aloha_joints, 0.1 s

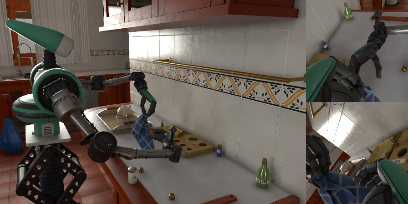R joints 28 43 -28 65 143 -82 -12, 455 -209 130, -49 87 2, 87 49 0, 52, tips 15 13 124, 21 80 125, 4 80 125, -13 81 122, -28 83 109. L joints 79 12 -71 84 82 -70 26, 443 -146 213, -35 -13 -93, -63 76 13, 0, tips 18 -49 121, 22 -61 127, 4 -50 123, -13 -50 122, -27 -51 109. Torso joints 333. Base. Camera -87 -1312 591, 43 87 -23, 90 -45 -1
[1.386, 0.209, -1.240, 1.465, 1.436, -1.225, 0.447, 0.00, 0.018, -0.049, 0.121, 0.022, -0.061, 0.127, 0.004, -0.050, 0.123, -0.013, -0.050, 0.122, -0.027, -0.051, 0.109, 0.489, 0.756, -0.492, 1.126, 2.493, -1.430, -0.201, 0.54, 0.015, 0.013, 0.124, 0.021, 0.080, 0.125, 0.004, 0.080, 0.125, -0.013, 0.081, 0.122, -0.028, 0.083, 0.109, 0.333, 0.000, 0.000, 0.000]

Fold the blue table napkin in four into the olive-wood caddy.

[1.385, 0.208, -1.241, 1.465, 1.436, -1.224, 0.447, 0.00, 0.020, -0.074, 0.105, 0.019, -0.035, 0.116, 0.005, -0.045, 0.120, -0.013, -0.050, 0.122, -0.027, -0.051, 0.109, 0.416, 0.735, -0.431, 1.206, 2.472, -1.391, -0.181, 0.54, 0.015, 0.013, 0.124, 0.021, 0.080, 0.125, 0.004, 0.080, 0.125, -0.013, 0.081, 0.122, -0.027, 0.082, 0.109, 0.334, 0.000, 0.000, 0.000]
